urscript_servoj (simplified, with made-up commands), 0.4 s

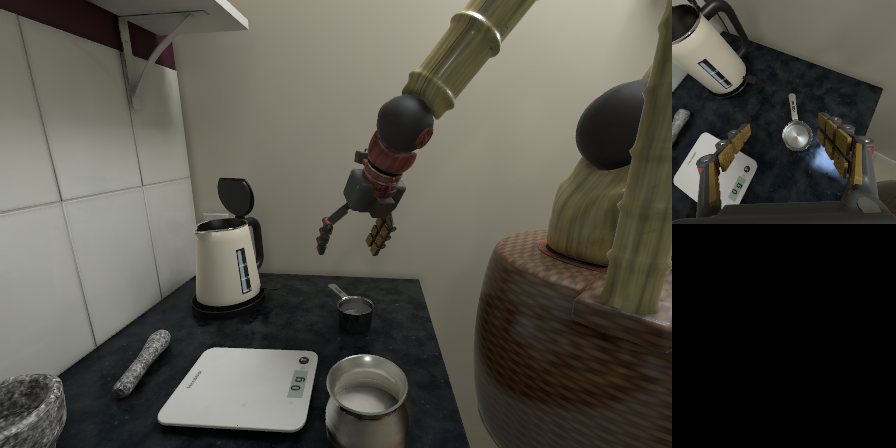R joints -49 -41 82 100 121 -31 113, 393 227 192, 54 -5 -84, -24 -97 -9, 106. Torso joints 394. Camera -79 620 400, 77 -59 -25, -61 -79 -1
servoj([-0.8468, -0.7163, 1.4383, 1.7510, 2.1201, -0.5421, 1.9809])
rq_move(51)
set_torso([0.394])

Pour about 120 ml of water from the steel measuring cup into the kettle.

servoj([-1.0456, -0.6909, 1.6818, 1.6227, 1.9672, -0.7264, 2.3364])
